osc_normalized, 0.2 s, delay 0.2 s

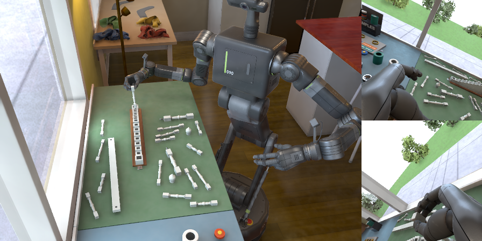R 234 -527 1006, 69 71 -9, 72 -70 0, 10, tips 15 35 124, 23 60 125, 5 59 125, -10 42 56, -22 41 51. L 365 297 1076, -22 -84 -50, -97 25 0, 96, tips 15 12 123, 23 -106 124, 6 -106 125, -10 -40 66, -22 -39 60. Base. Camera 1284 580 1893, -64 -48 -59, -60 80 0

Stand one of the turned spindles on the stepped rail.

[-0.002, 0.000, 0.001, 0.000, 0.000, 0.000, 1.00, 0.000, 0.000, 0.000, 0.000, 0.000, 0.000, 0.000, 0.000, 0.000, 0.000, 0.000, 0.000, 0.000, 0.000, 0.000, 0.000, 0.000, 0.000, 0.000, 0.000, 0.000, -1.00, 0.000, 0.000, 0.000, 0.000, 0.000, 0.000, 0.000, 0.000, 0.000, 0.000, 0.000, 0.000, 0.000, 0.000, 0.000, 0.000, 0.000, 0.000]
